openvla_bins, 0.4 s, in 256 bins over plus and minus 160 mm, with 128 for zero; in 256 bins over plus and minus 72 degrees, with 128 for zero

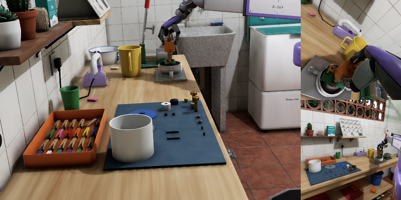R 95 -291 1908, 4 95 29, -99 1 12, 44, tips 19 17 122, 23 77 123, 2 75 122, -8 29 64, -17 31 56. Base. Camera 513, -6 -95 -32

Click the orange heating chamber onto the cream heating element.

129 142 133 127 128 128 81 128 128 128 128 128 128 128 128 128 128 128 128 128 128 128 128 128 128
